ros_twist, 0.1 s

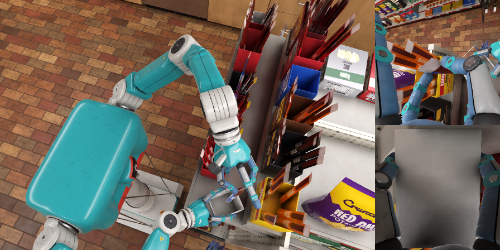R 482 0 65, 67 55 -50, -17 77 61, 110, tips 0 -62 125, 62 0 125, 0 61 125, -62 0 125. L 495 22 356, 50 -59 -64, -77 -64 0, 20, tips 0 15 123, 84 0 118, 0 -18 122, -84 0 118. Camera 412 -115 974, -13 37 -92, 95 32 -1

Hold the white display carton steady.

right_twist: {linear: {x: 0.000, y: 0.000, z: 0.000}, angular: {x: 0.00, y: 0.00, z: 0.00}}
right_gripper: {position: 0.095}
right_thumb: {thumb_x: 0.000, thumb_y: 0.000, thumb_z: 0.000}
right_index: {index_x: 0.016, index_y: 0.000, index_z: 0.000}
right_middle: {middle_x: 0.000, middle_y: 0.000, middle_z: 0.000}
right_ring: {ring_x: -0.016, ring_y: 0.000, ring_z: 0.000}
left_twist: {linear: {x: 0.025, y: -0.033, z: -0.172}, angular: {x: 0.00, y: 0.00, z: 0.00}}
left_gripper: {position: 0.005}
left_thumb: {thumb_x: 0.000, thumb_y: 0.008, thumb_z: 0.011}
left_index: {index_x: 0.000, index_y: 0.000, index_z: 0.000}
left_middle: {middle_x: 0.000, middle_y: 0.000, middle_z: 0.000}
left_ring: {ring_x: 0.000, ring_y: 0.000, ring_z: 0.000}
